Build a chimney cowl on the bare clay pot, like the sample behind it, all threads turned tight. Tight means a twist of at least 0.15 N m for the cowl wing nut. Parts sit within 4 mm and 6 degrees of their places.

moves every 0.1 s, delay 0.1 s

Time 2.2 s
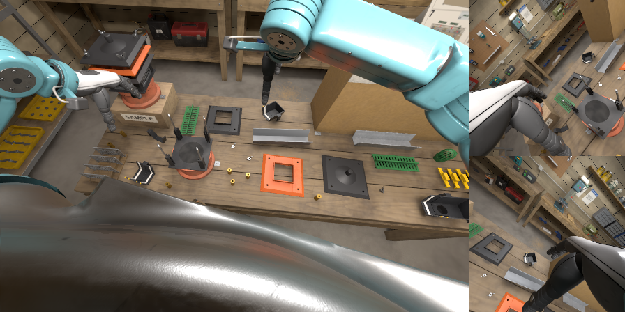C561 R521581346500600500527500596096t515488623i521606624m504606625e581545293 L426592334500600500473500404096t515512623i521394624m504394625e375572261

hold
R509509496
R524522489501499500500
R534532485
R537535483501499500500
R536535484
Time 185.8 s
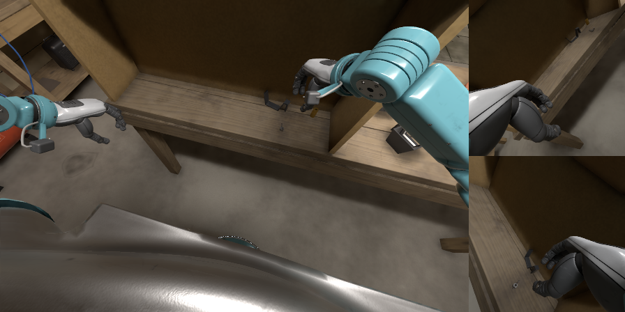C561 R543586338497599514492486599036t515521625i523572626m506572625e603568268 L416602323501600503453503412037t515479624i524427626m507427625e376574238

R517512515500520499500
R517512515500520499500
R517511515501519499500
R518511515501519499500
R518512515501519499500
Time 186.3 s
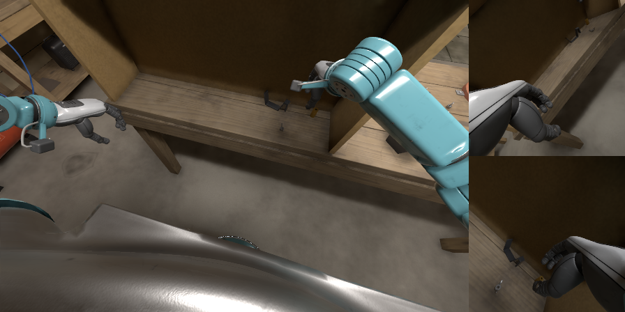C561 R552592347503599515527485595036t515521625i523572626m506572625e598571271 L416602323501600503453503412037t515479624i524427626m507427625e376574238

R517512515500519499500e488499508
R517512515500520499500e487498509
R518511516501520499500
R517512516501519499500
R517511516501519499500
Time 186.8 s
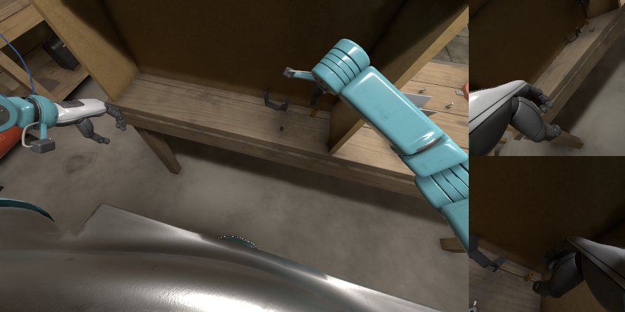C561 R562599355509599513559484579036t515521625i523572626m506572625e591572275 L416603323501600503453503412037t515479624i524427626m507427625e376574238

R517511515500519499500
R517512514500518499500
R513514511501513500500
R507515506501508500500
R503510502
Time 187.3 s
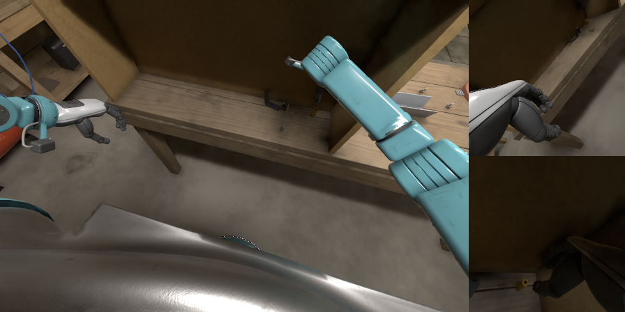C561 R571605362514599510580483557036t515521625i523572626m506572625e581571280 L416603323501600503453503412037t515479624i524427626m507427625e376574238

hold
hold
R500516502t500504500i501496500m500497500
R500531502t500506500i501494500m500495500
R500534502i501494500
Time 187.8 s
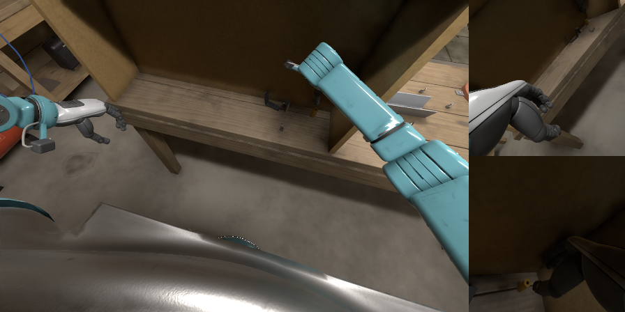C561 R571610363514598511582482554035t515521625i523570626m506572625e580572280 L416603324501600503453503412037t515479624i524427626m507427625e376574238

R500527501t500505500i500494500m500495500e495505499
R500518500t500505500i500494500m500495500e497503500
R500512500t500505500i500494500m500495500e498503500
R499506500t500505500i500494500m500495500
Rt500505500i500494500m500495500
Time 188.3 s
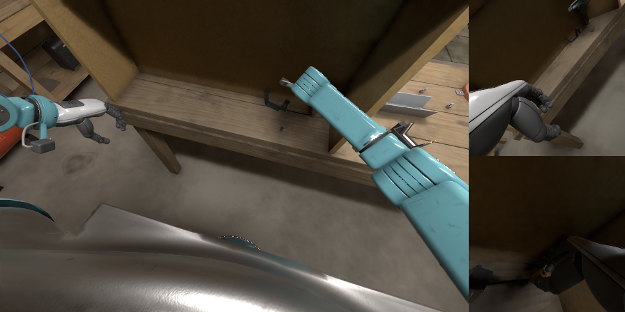C561 R571622363514598510582483555017t515530625i524560626m506564625e577576279 L416603323501600503453503412037t515479624i524427626m507427625e376574238

R500500500t500505500i500493500m500495500
Rt500500499i500499499m500495500
Rt500504499i499496499m500499500
Rt501508498i499495498m500498499
Rt501512497i499494498m500498498
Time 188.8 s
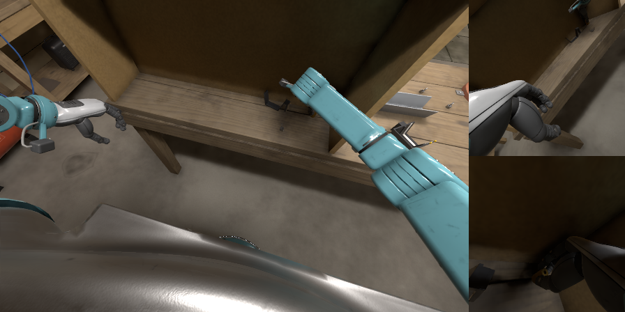C561 R571623363514598510582483555011t515531625i524556626m506559626e577576279 L416603323501600503453503412037t515479624i524427626m507427625e376574238

Rm500497498 Lt500504501i499495501m499504498
Rt501511497i498494498m500495498 Lt500513502i497484502m498517487
Lt500524500i494475500m499529467
Rt502510497 Lt501528498i494474497m500524458
Lt501521497i494482496m501512464
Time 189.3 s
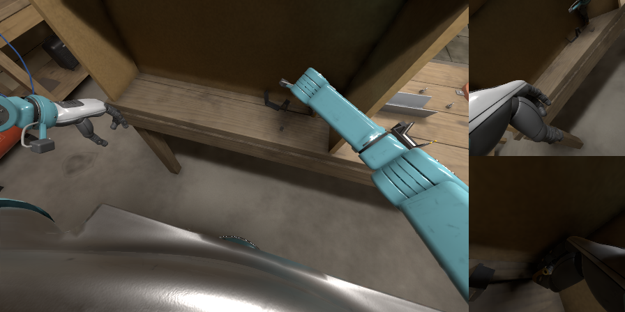C561 R571623363514599510582483555009t514534624i524556626m506559625e577576279 L416603323501600503453503412048t515491626i521412628m505445611e376574238

Lm501502480
Lt500504499
hold
R500497499t503508498m500496498 L503500501500501500500t500498501i500502501m500500499
R497483494 L521502505500505500500t500492501i500508501
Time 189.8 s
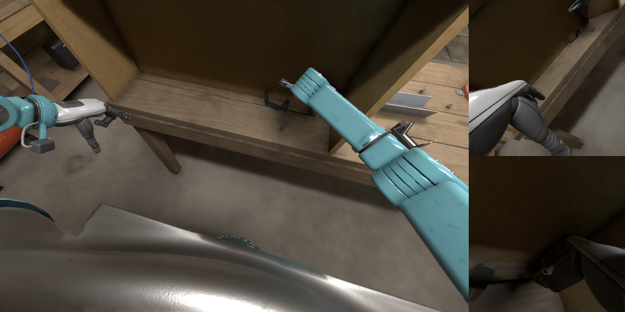C561 R571623363514599510582483555009t514534624i524556626m506559625e577576279 L416603323501600503453503412072t515512623i516394624m506457575e376574238

R494470486 L541503509500509500500t500488501i500511501
R487476471t502510498 L551503512500510500500t500488500i500512500
R482490457t502511497i499493498 L552503512500510500500t500490498
R482498454t502512496m500495498e513514484 L547504511500509500500t500490492i500509491
R484499458t502512496 L541503509500508500500t500487483i500512483
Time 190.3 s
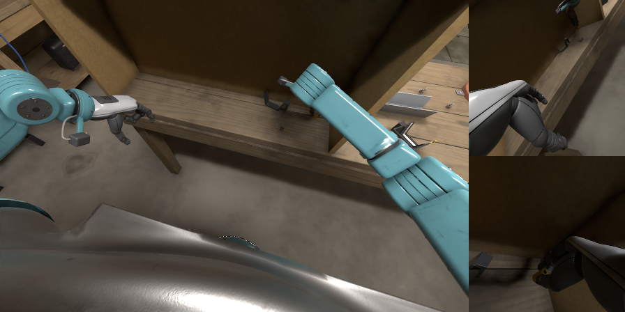C561 R566614352514598511582482555009t515533625i524556626m506559625e583579275 L435604328501600502441502419050t516498624i516409625m506456574e372569255

R485499463i498493497e509506490 L536503509500507500500i500511484e505489540
R486498469i497492497e516487502 L530503508500506499500t500491489i501509490e512509530
R489498473e525458515 L526503507500505499500t501490496i501510497e518525520
R493499474e523452517 L525503506500505499500t501492499i501504500e521528517
R495499472e515457514 L526502506500505500500t500497499i500502499m500500499
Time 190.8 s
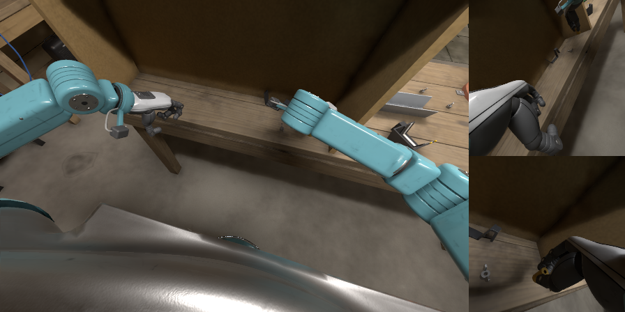C561 R558612333514598511581482555008t515534624i524555626m506559625e591574273 L453606332501600501432502427025t516481607i516426608m506456574e376568274

R492499463e509456514 L535504508500506500500i500503500m500500499
R490497452e504451515 L545505511500508500500t500500499i500504500m501500500
R492496445e499452514 L552505512500509500500t500499500m500500501
R496495445e493458513 L553505511500509500500t501496501i500502500
R499496463e494474508 L552504511500509500500t500499500i500502499m499500500
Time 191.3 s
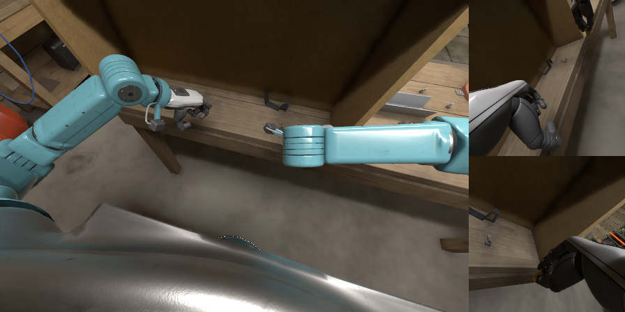C561 R554611312514598511582482555008t515534624i524556626m506559625e596551281 L473608337501600501423501436018t517477606i517432608m507457574e395583288

R500499485 L552504510500509500500i500501500
Rt503510497i498493497m500496498 L553503509500508500500i500501500
Rt503508498i499494498m500497499 L553504508500508500500t500498499i500503499m500500499
L553504508500508500500t501500500i500500499m501500500
Rt502509498 L553504507501507500500t500498500i500502499m500500499
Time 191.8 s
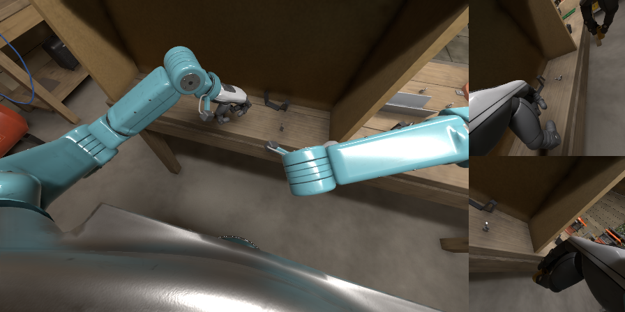C561 R554611303514598510582483555009t515533624i524555626m506559625e594544282 L501610343500600500414500449016t517476606i517433608m506457574e420588301

L553504506501507499500i500498501m500500501
L552505506500507499500t500499501
L552506506500507500500
L551506506500506500500e544485509
L538509505501505499500
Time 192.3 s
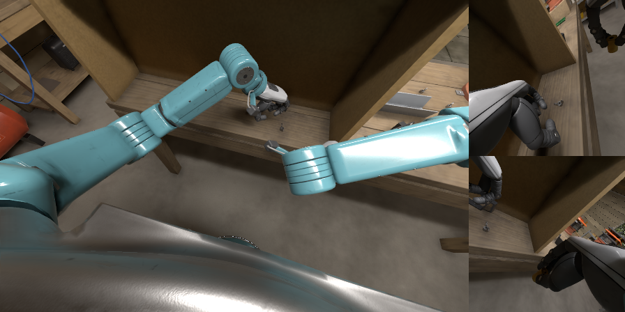C561 R554611303514598510582483555009t516533625i525556626m506559625e594544282 L529613346499600499408499461015t517474607i517432608m506457574e446585308

R500499500 L522512503
L509510501500501499500
hold
hold
hold
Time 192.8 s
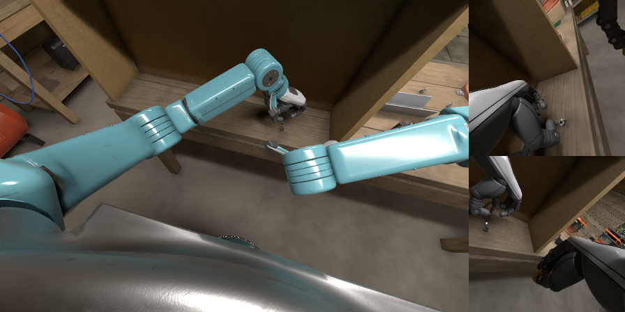C561 R554610303514599510582483555009t516533625i525556626m506559625e594544282 L541617348500600500406500466015t517474607i517432608m506457574e455582309

L499516501
L499531502
L499533501
L500525501
L500518500
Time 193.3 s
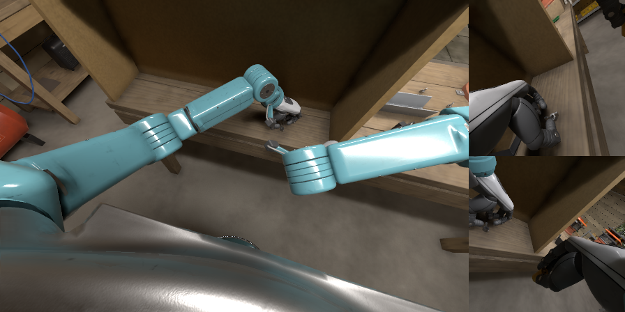C561 R554610303514599510582483555009t516533625i525556626m506559625e594544282 L540628348500600500406500466015t517474607i517432608m506457574e455585306

L500512500
L499506500
hold
L499502500
hold
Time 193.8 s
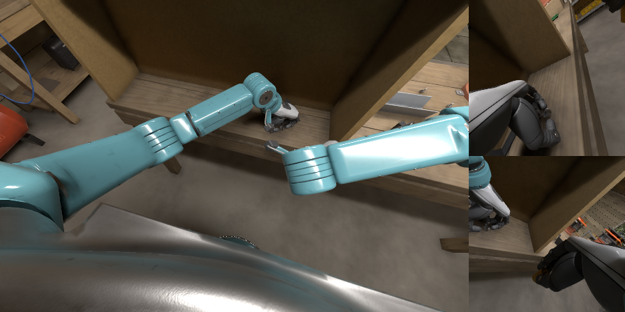C561 R554610303514599510582483555009t516533625i525556626m506559625e594544282 L541632348500600500406500466015t517474607i518432608m506457574e456586305

hold
Li499500500
Lt500500499
Lt500499499
Lt501495500i501505501
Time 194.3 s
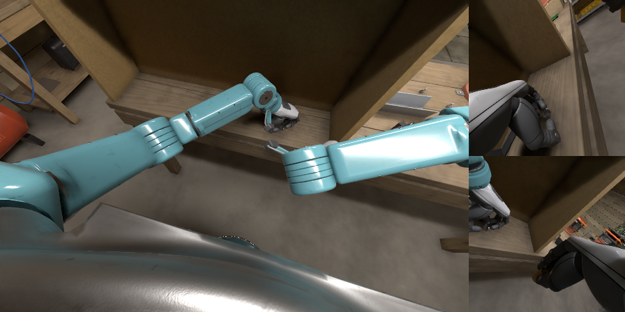C561 R554610303514599510582483555009t516533625i525556626m506559625e594544282 L541632348500600500406500466014t517474606i517432607m506457574e456586305

hold
hold
Lt500498500i500505500
Li500505500
Lt500498500i500505500
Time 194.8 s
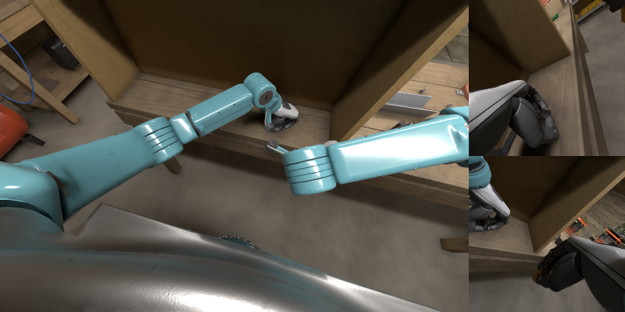C561 R554610303514599510582483555009t516533625i525556626m506559625e594544282 L541632348501600500406501466006t518469606i518438608m506457574e456586305

Lt500497500i501505500
Lt500497500i501505500
Lt500501500i500501500
Lt500499498i500502498m500500498
Lt500498498m500500497
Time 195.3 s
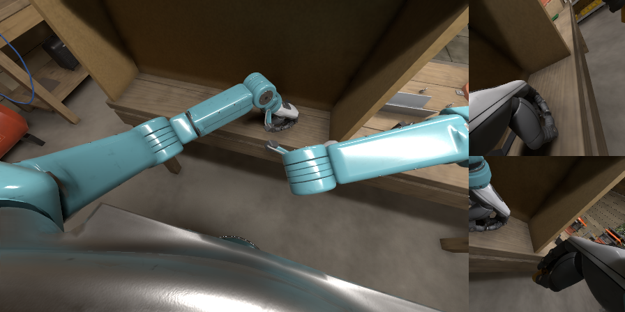C561 R554610303514599510582483555009t516533625i525556626m506559625e594544282 L541632348501600500406501466003t518468607i519442608m506457574e456586305

Lt500496498i500503499m500500497
Lm500500497
Lm500500497
Lm500500497
Lm500500497
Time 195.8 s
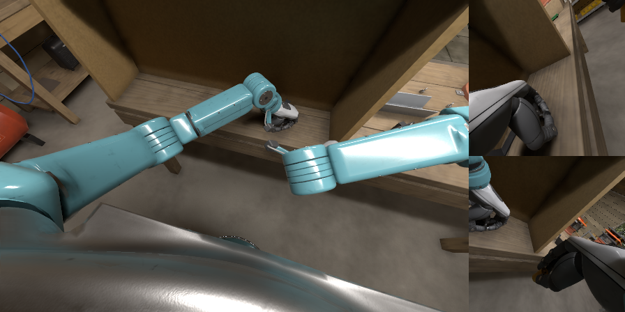C561 R554610303514599510582483555009t516533625i525556626m506559625e594544283 L541632348500600500406500466002t518466606i518442607m506457570e456586305

hold
R512492503499497500500e511480495 L500499500m500500497
R530480506499491501500e531459481 L500495500
R543471509499487502500t503510497i498493497e547454463 L496484500500499501500
R546469509499486502500t503511497m500496498e553465449 L491469499500498500500i501504498m500499498
R545469510498486501500t503512496i497492497e550476441 L479463499500495499500
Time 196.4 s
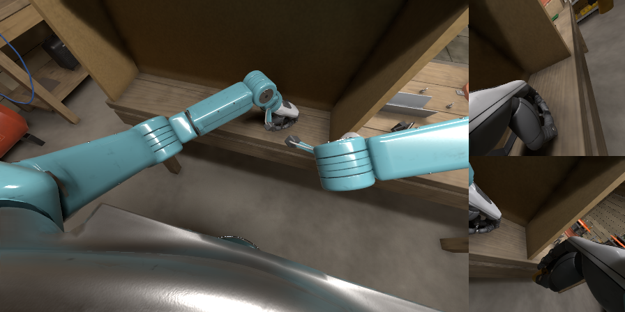C561 R565603305512599510576484563009t516533625i525555626m506559625e606531275 L540629348500600500406500465002t518466606i518442608m506457566e455586305

R545469511498487501500m499495498e544483436 L464465499500492499500
R546469511499487501500e536488434 L456469498500490499500
R547470509499486501500e528493435 L454470498500490499500
R547475501498486501500 L454470498500490500500
R547482489498486501500 L453469498500490500500
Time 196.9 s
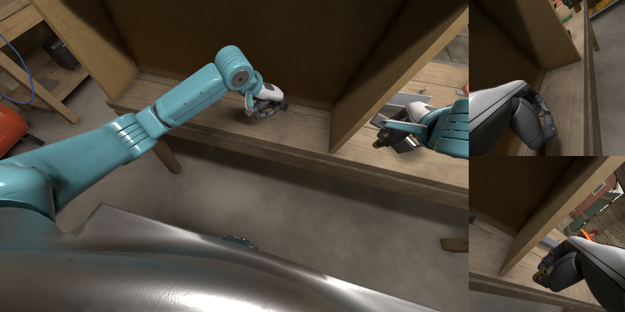C561 R589587310506599510558488581008t516534624i524556626m506558625e627523242 L522611347502600501412502453002t518466606i519442608m506456564e438586307

R541497474498486501500 L453470497500490499500
R532511462498486500500 L453470498500490499500
R522520455498486500500 L454470498500489500500
R516524453498486500500 L454469498500489500500
R514526453498486500500 L453470498501490499500t501499500
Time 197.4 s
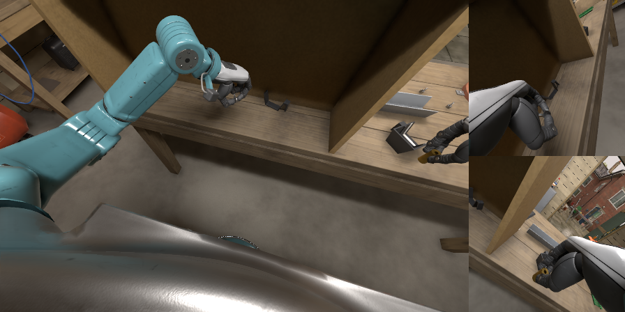C561 R608587296502600507536492593008t516534624i524556626m506558625e631537204 L497595346503600503423504437002t518466606i519442608m506456564e419583305

R514526452498486500500 L453470498501490499500
R514525452497486500500 L453470498500490500500
R515525453497486500500e467513452 L454470498500490500500
R512518465498490500500 L454470499500489499500
R506509483499495500500 L454470498501489499500
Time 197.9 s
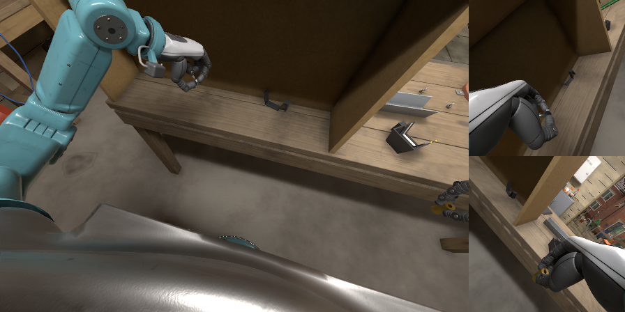C561 R615601271500600504511496599008t516534624i524556626m506558625e617550173 L473579345504600505436507424003t518467607i519443608m506456564e401575301

Rt501512497m501497499 L454470499501490500500
Rt501508498i499493498m501498499 L454470499500490500500
L454469498500490500500
Rt502509498 L454470497501490500500
L454470498501489500500e474475479
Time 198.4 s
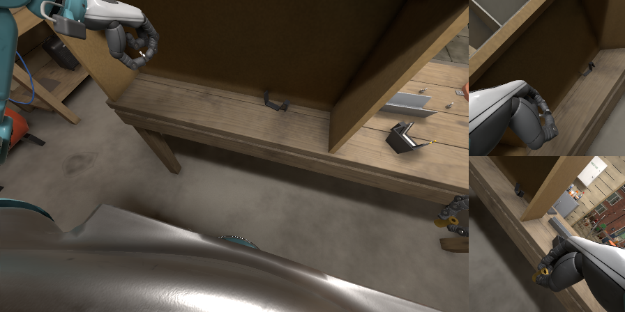C561 R617603267500600504507496600009t515533625i525555626m507559625e614551169 L449563344504600507451509413003t518467607i519443608m506456564e386564293

L454470498501489500500e476475478
L466477498501492500500e485483485
L484490499
hold
hold
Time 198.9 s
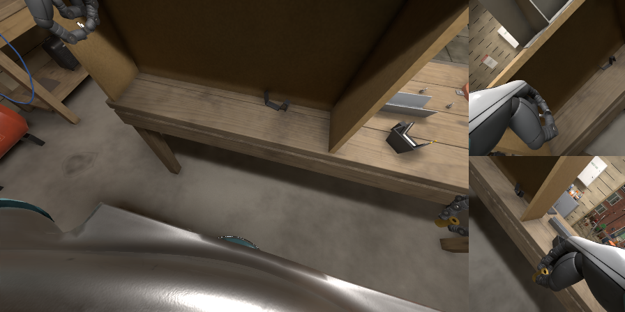C561 R617603267500600504507496600009t515533625i525555626m507559625e614551169 L430550342504599510465511407003t518467607i519443608m506456564e376555285

hold
hold
hold
L501500500
hold
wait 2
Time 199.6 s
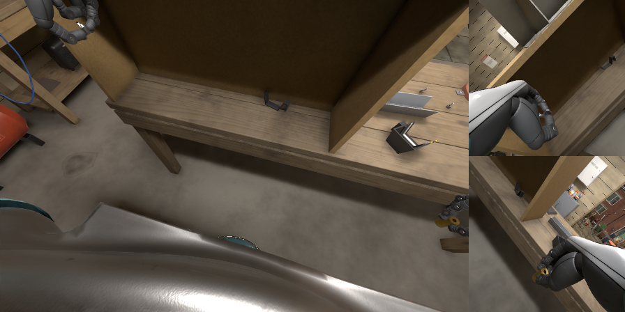C561 R617603267500600503507497600009t515533625i525555626m507559625e614551169 L430550342503599510465510407003t518467607i519443608m506456564e376555285

B500499500
B499496500
B499491501
B499487501
R501500500 L501500500 B499483502
B498479502
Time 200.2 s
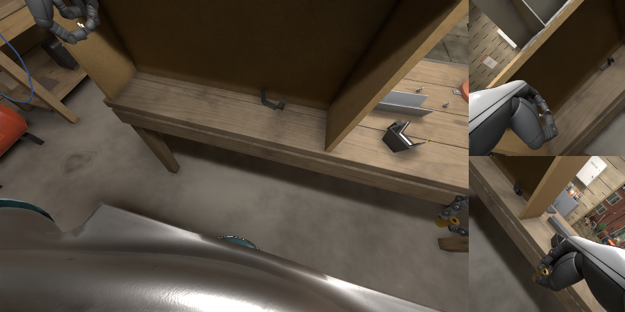C561 R617603267500600503507497600009t515533625i525555626m507559625e613551169 L430550342503599510465511407003t518467607i519443608m506456564e376555285

B498474502
B497470503
B497467503
B497464503
B497460504
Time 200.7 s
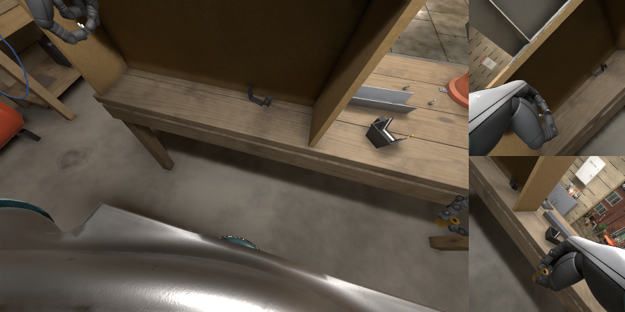C561 R617603267500600503507497600009t515533625i525555626m507559625e612551170 L430551342504599510465511407003t518467607i519443608m506456564e375555286

B497456504
B496452504
B496449505
B495447505
B495444505
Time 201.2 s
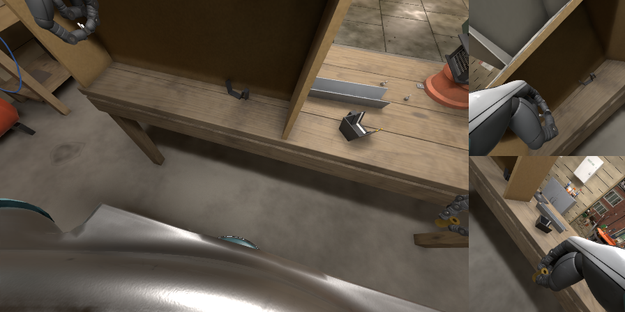C561 R617603267500600503507497600009t515533625i525555626m507559625e611551170 L430551342504599510465511407003t518467607i519443608m506456564e374555286

B495441505
B495438506
B495436506
Rt503510497 B495434506
B495433506
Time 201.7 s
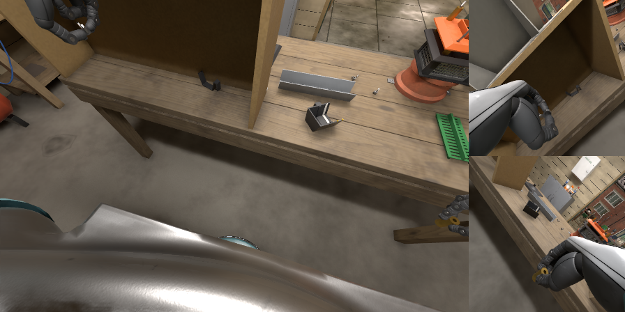C561 R617603267500600503507497600009t515533625i525555626m507559625e610551170 L430551342504599510465511407003t518467607i519443608m506456564e373555286

B494431506
B494429507
B494428507
B494427507
B494426507
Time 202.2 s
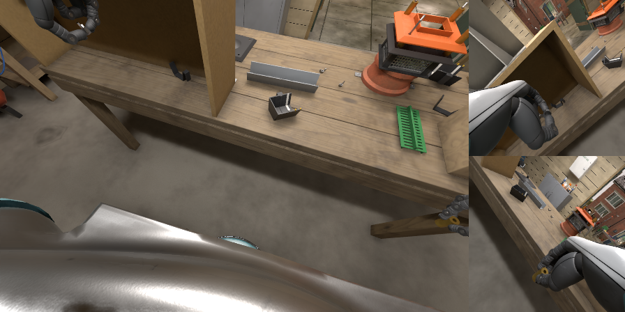C561 R617603267500600503507497600009t516534625i525556626m507559625e610551170 L430551342503599510465511407003t518467607i519443608m506456564e373555287

B494426507
B494426506
B494426506
B495426507
B495427507
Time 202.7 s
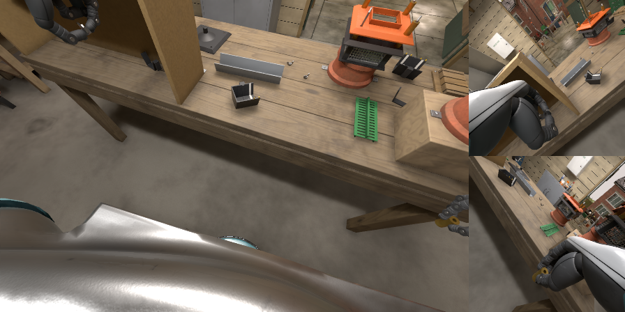C561 R617603267500600503507497600009t516534625i525556626m507559625e610551170 L430551342503599510465511407003t518467607i519443608m506456564e373555287

B494427507
B494428507
B494430506
B494431506
B495433506
